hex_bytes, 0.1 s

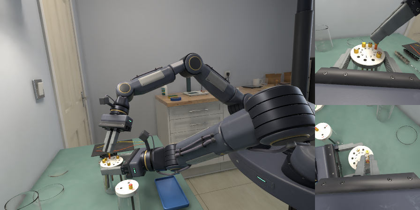R -188 256 590, -25 79 -56, -92 0 40, 9. L -179 303 569, -96 16 22, 22 1 98, 74. Camera 391, -1 19 98, 100 8 0

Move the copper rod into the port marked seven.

850801794800800800FFF80080080080080080069B
